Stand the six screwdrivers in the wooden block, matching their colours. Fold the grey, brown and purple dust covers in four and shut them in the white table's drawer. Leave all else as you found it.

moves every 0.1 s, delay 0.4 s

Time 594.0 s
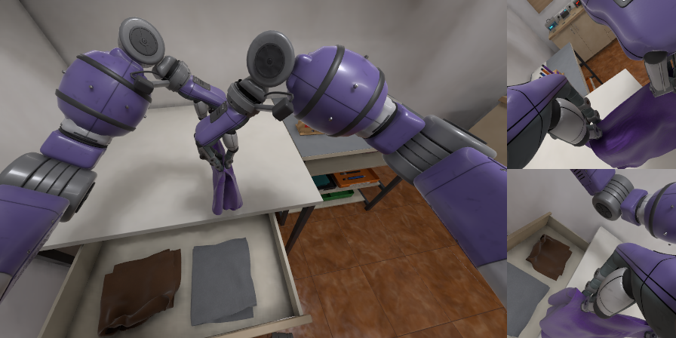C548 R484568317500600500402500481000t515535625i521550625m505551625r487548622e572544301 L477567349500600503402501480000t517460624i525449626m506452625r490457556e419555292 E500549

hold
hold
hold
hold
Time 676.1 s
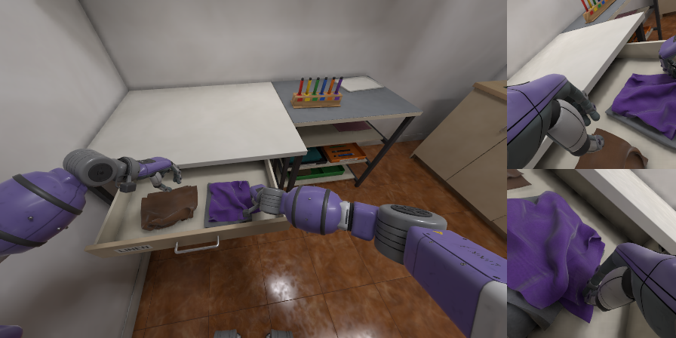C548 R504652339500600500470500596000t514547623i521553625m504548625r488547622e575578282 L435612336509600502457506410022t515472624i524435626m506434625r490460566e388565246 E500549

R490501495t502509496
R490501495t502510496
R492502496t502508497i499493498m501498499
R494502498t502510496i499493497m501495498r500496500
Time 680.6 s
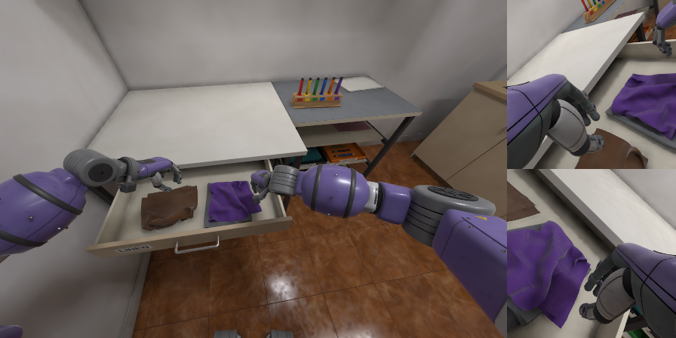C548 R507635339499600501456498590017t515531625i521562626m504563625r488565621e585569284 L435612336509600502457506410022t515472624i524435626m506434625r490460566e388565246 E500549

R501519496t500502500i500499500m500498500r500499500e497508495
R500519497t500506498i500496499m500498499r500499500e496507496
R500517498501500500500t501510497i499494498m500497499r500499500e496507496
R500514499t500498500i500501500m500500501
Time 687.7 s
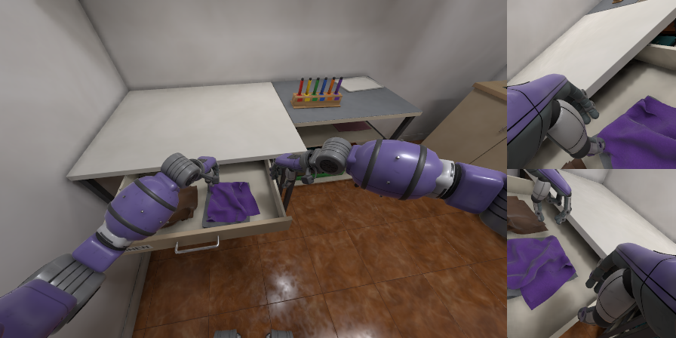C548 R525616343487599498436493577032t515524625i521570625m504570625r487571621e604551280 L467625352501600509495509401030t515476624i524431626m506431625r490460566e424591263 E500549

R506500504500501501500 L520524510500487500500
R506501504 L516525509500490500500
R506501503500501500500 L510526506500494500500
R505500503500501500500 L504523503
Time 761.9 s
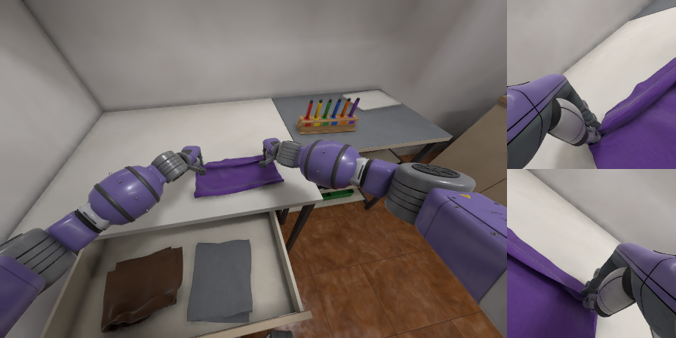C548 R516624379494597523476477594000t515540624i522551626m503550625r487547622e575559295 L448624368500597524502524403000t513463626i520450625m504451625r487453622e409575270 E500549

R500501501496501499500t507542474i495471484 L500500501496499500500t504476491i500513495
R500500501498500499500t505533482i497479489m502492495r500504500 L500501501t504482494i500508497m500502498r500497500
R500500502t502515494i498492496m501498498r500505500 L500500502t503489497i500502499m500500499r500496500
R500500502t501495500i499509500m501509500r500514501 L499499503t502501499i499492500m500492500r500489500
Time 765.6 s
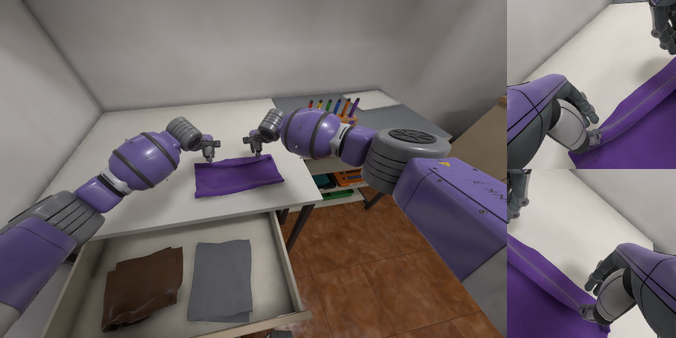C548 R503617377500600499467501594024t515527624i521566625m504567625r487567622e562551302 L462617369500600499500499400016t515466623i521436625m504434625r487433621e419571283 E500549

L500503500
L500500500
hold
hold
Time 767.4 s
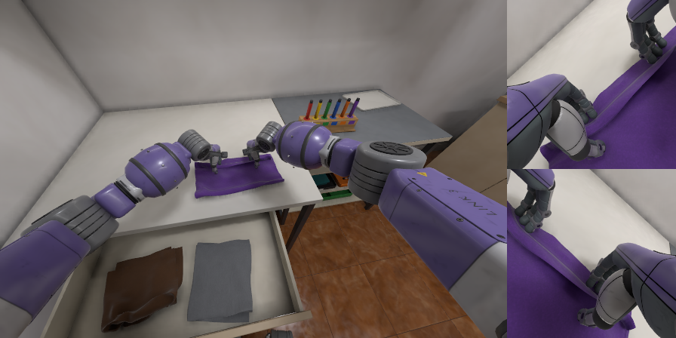C548 R502626376501600497463503593035t515522624i521571625m504572625r487573622e559555301 L465626369500600497498497400035t515479624i521429626m504428625r487427622e422573283 E500549

Rt500497500i500507500m500506501r500504500 Lt501503500i500494500m500494500r500497500
Li500494500m501494501
R500501500m500504500 Lt500502500
Rt500497500i501505500m500506500r500503500 Lt500504500i500495500m501494501r500497500
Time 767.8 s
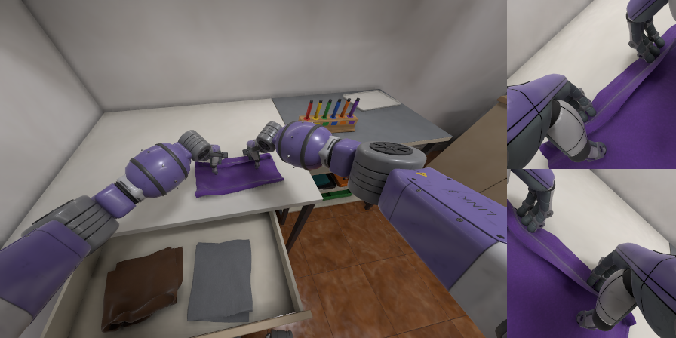C548 R502626376501600498463502593042t515519624i521575625m504576625r487575622e559555301 L465626369500600498498498400042t514481624i521424625m504425625r487424622e422574283 E500549

Rt500496500i501505500 Li500495501r500497500
L500501500m500495501
Ri500502500
Rt501496500i500503500m501505500r500504500 Lt500504500i500496500m499495500r500496500
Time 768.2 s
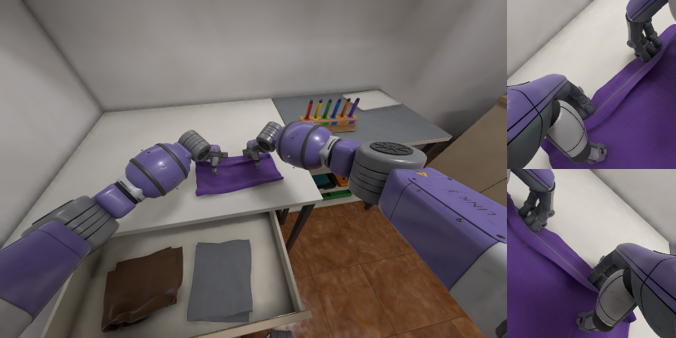C548 R502626376501600498463502593050t515516624i521581625m504580625r487579622e559555301 L465626369500600498498498400050t515484624i521419625m504420625r487421622e422574283 E500549

R500502500 Lm499495500
Rm500504501 L499501500i500497499
R500501500t500499500m500502501 Lt500501500i501499499
Ri500500501m500501501 Li501501500m500499501
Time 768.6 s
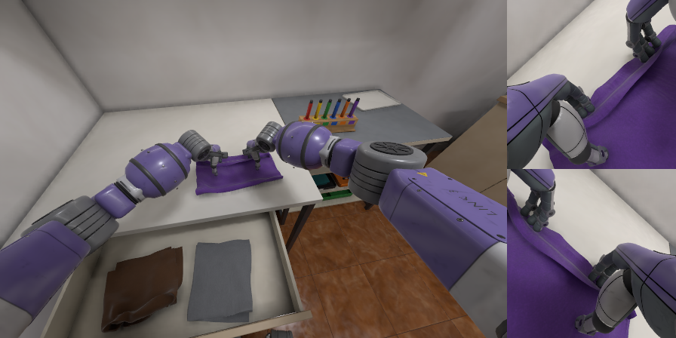C548 R502626376501600498463503593058t515512624i521585625m504585625r487582622e559555301 L465626369500600498498498400058t515488624i521415626m504415625r487418622e422574283 E500549

Rm500500501 Li500503500m500500501
Ri500499501 Lm500501500
Ri500499500m500499501 Lm500501500
Ri499498499 Li500501500m500502500
hold
Rm500499500
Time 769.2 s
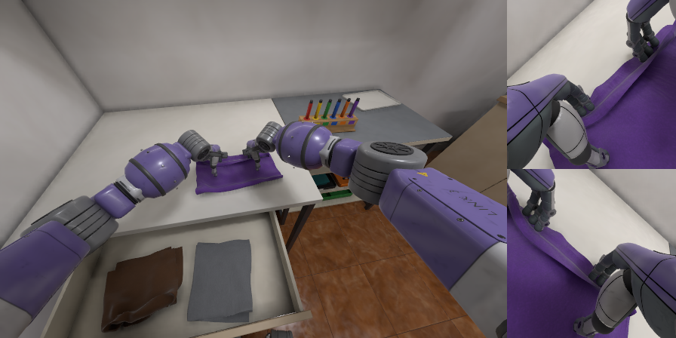C548 R502626376501600498463502593062t515509624i521586626m504586626r487585622e559555301 L465626369500600498498498400062t515491624i521415625m504413625r487415622e422573283 E500549

Lm500502500
Ri501500500m499499500
R501502500501500501500m499499500 L500502500501500500500m500503500
R501503499502500501500m499498500 L500502500502500500500
R501503499502500501500 L500502499503500500500
R500502499502500501500 L500502499503500500500
L500502500502500500500
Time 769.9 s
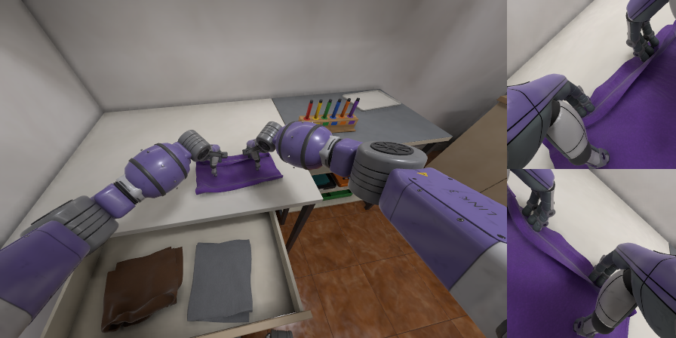C548 R502626376500600499463501593061t515509624i521584625m504585626r487585622e559555301 L465626369500600498498498400061t515491624i521416625m504415625r487415622e422574282 E500549

R500502500m501499500
R500503500500500500500
L500503500
Lm500500501
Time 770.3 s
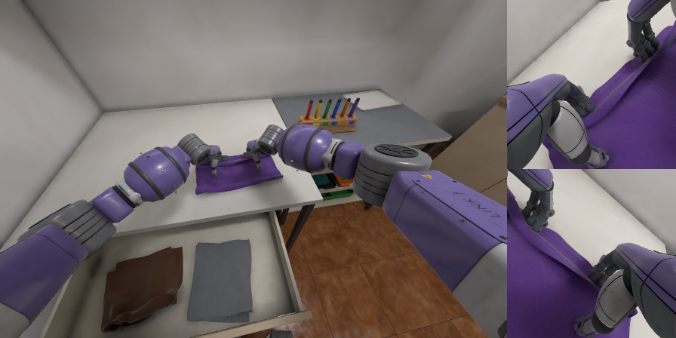C548 R502627376499600502463498593060t515509624i521584625m503584625r487585622e561556300 L465627369500600502498502400060t515491624i521416625m504416625r487415622e421575281 E500549

hold
Lt500499501
Rt500501501
Rt500498501i500502501m500503500r500502500 Lt501501500i500498500m500497500r500498500
R501503499t500497501i500503501m500504500r500503500 L500503499t501503500i500497500m500495500r500497500
R501503498t500496500i500502500m500504500 L500502497
R502503497t500492500i500504500m500506500r501504500 L500502496t501507500i500496500m500492499r500496500
R502503496t500491500m500506500 L499502497t501505500i500498500m500495499r500499500
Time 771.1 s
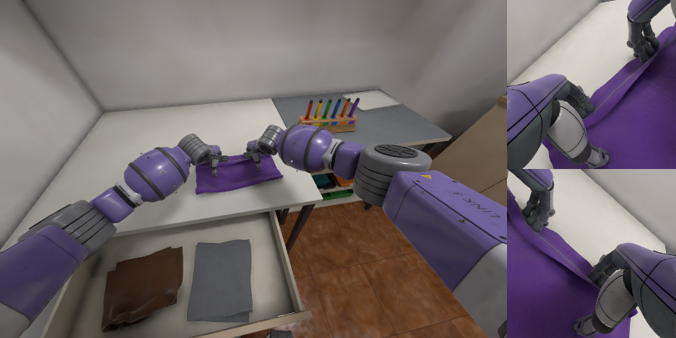C548 R502627376499600502463498593061t515509625i521585625m504584625r487586622e561556300 L465627369500600502498502400060t515491625i521415625m504416626r487415622e421575281 E500549

R502503496t501488499i500506500m500509500r500505500 L499502497t500511499i500494500m500491499r500494500
R502502497t501490499m500508500r500504500 L500502497t500507500i500498500m500498500r500498500
R502502497t501489498i500506499m500509499r500506500 L500502497t500512499i500494500m500496500r500493500
R501502497t500490498i500505499m500508499r500505500 L500502497t500507499i500497500m500500501r500497500
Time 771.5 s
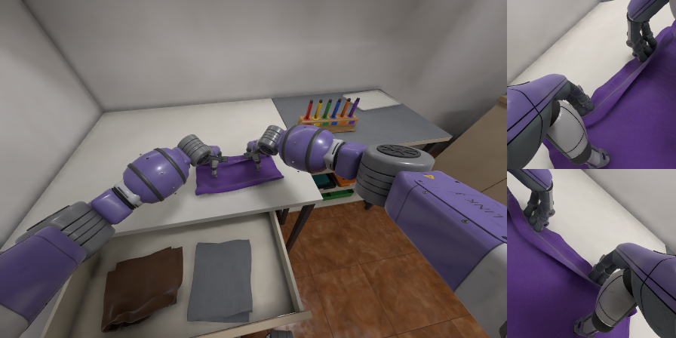C548 R503627374499600502463498593071t515505625i521589626m504591625r488590622e563556300 L465627367500600502498502400070t515495625i521411625m504409625r487411622e420575280 E500549

R501502497t500491498i500506500m500508499r500506500 L499502496t500511498i500493500m500495500r500493500
R501502497 L499502496m500496500
Rm500503500 Lm500496500
Rt499500500i499500500m500501501 Lt499503500
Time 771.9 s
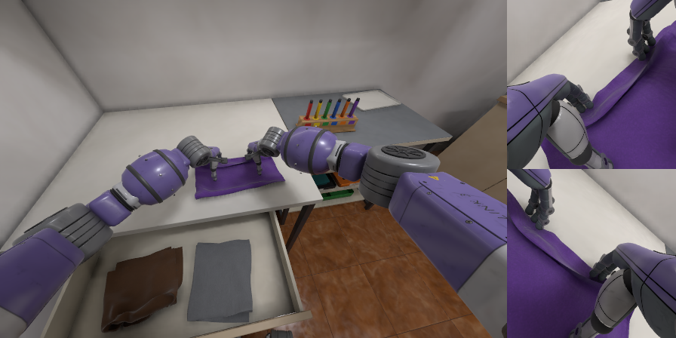C548 R503627373499600502463498593090t515493624i521596625m504600625r488596622e564556299 L465627366500600502498502400085t516505624i521406625m504405625r487405622e419575279 E500549

R500502500500500500500t499501501m500499501 Lt499500500
Rt499503501m500498501 Lt499499501
Rt500509502i500499500r500496500 Lt499498501
Rt500515503i500495501m500496501 Lt499497501i499500500
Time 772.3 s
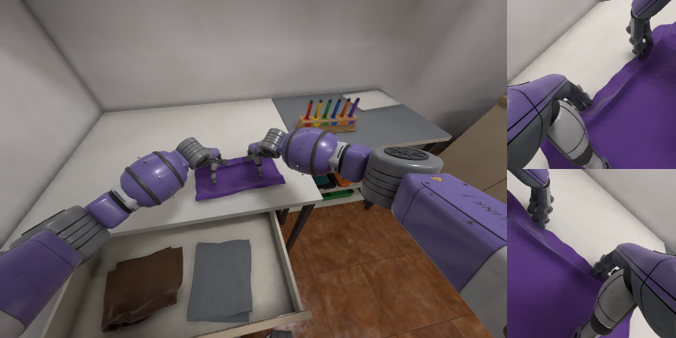C548 R503627372499600502463498593096t516488623i521600626m504605624r488600622e565556299 L465627365500600502498502400096t516512623i521401625m504401625r487400622e419576279 E500549

Rt500522503i500491502m500494501 Lt499496501
Rt500521503i500491502m500494501
Rt500515501m500496500 L500502501t500493502i500504501m500502500r501505500
Rt500506500i500499500m500499500r500499500 Lt500488503i500507501m500504500r501506500
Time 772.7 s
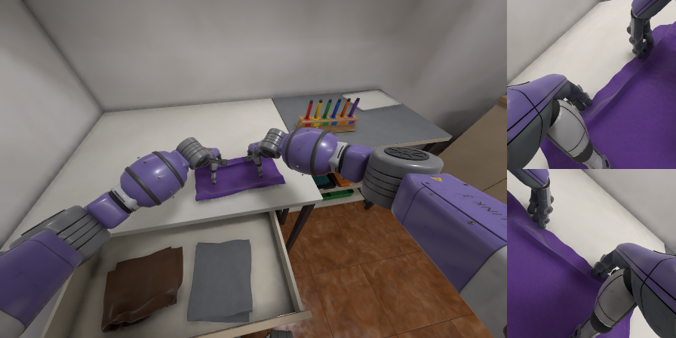C548 R503627372499600502463498593093t515493624i521598626m504603625r488597622e565556299 L465627365500600502498502400095t515510624i521401625m504400625r487400622e419576279 E500549

Rt501499499i500502499m500501499 Lt500485503i500508501
Rt501497500i500503499r500498500 Lt500487502
Rt500497500r500497500 Lt500492501r500502500
Rt500497499i500501499 Lt500497500i501500500
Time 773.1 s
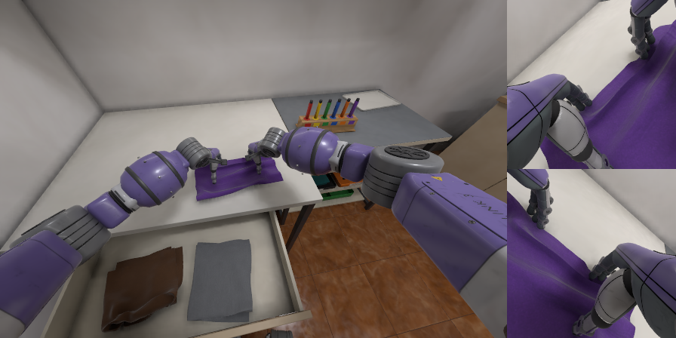C548 R503626372499600502463498593072t515507626i521591627m504597626r488596622e565556300 L465627365500600502498502400090t515508624i521404626m504402625r488404622e419576279 E500549

Rt500496499i500501499 Lt501500500i500499500r500502500
Rr500499500 Li500498500
Ri500500499m500498501r500498500 Lt500501500r500502500
Rm500498500 Lt500501499i500498499
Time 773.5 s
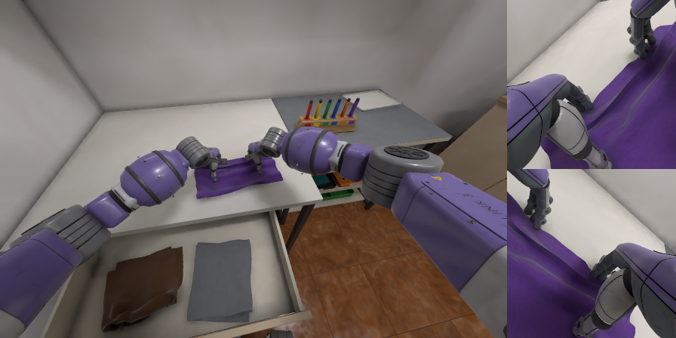C548 R503626372499600502463498593076t515505626i521594626m504599625r488593622e565556300 L465627365500600502498502400079t515500626i521409626m504404625r488407622e419575279 E500549

Lt500502499
Ri500500501r500499500
Rt500499500i500499501m500499500r500498500 Lt500501500
R500500500500500500500 L500500500500500500500i500501500m500501500r500501500
hold
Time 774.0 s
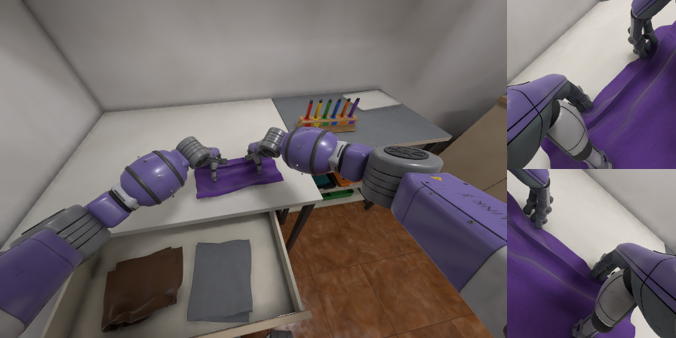C548 R503627372499600502463498593077t515503625i521593625m504597625r488591622e565556299 L465627365500600502498502400082t515502625i521406626m504404625r488409622e419575279 E500549

hold
hold
hold
Rr500501500
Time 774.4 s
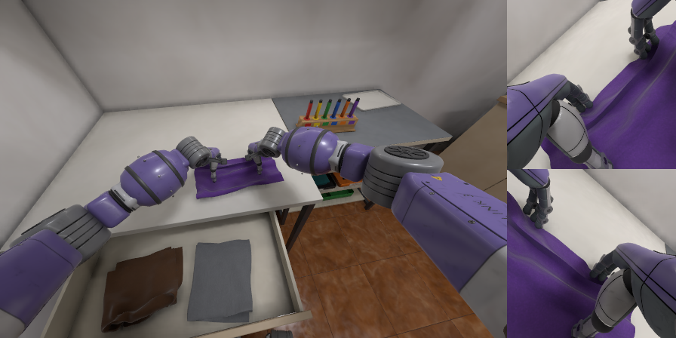C548 R503626372499600501463498593077t515502625i521593626m504596625r488589622e565556299 L465627365500600502498502400082t515503625i521407625m504405625r488410622e419575279 E500549

Rt500496500i500503500m500502500r500505500 Lt500502500i500497501m500498500r499496500
Rt500492500i500507500m500504500r500510500 Lt500504500i500493501m500495500r499490500
Rt501490499i500508499m500505500r500511500 Lt500505499i500492500m500494500r500489500
Rt501492499i500505500r500508500 Lr500492500
Rt500495499 Lt500503500
Rt500498500
Rt500501500
